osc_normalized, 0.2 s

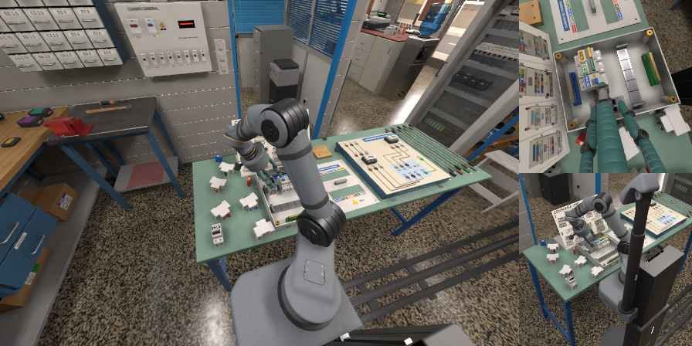R 502 -77 123, -3 -50 -87, -89 -39 25, 53. Base. Camera 16 144 734, 65 -21 -73, -30 -95 0

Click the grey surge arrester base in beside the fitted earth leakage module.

[0.080, -0.126, -0.102, 0.000, -0.001, -0.008, 0.38, 0.000, 0.000, 0.000]
